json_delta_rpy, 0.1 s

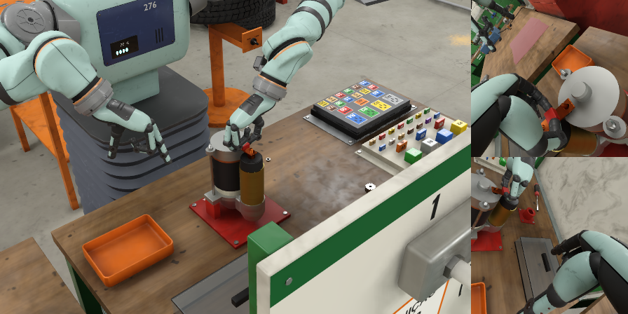R 454 -213 259, 0 0 -100, 76 65 0, 60, tips 13 -11 103, 13 88 104, 5 37 63. L 467 -3 183, 0 1 -100, -1 100 1, 6, tips 15 -25 90, 15 -51 92, 6 -37 55. Base. Camera 1133 -520 795, -64 48 -60, 62 79 -3

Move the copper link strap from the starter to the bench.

{"right": {"grip": 0.74}, "left": {"position": {"x": 0.0, "y": -0.1, "z": 2.0}, "grip": 0.00, "middle": {"middle_x": 0.0, "middle_y": -1.0, "middle_z": -1.5}}}
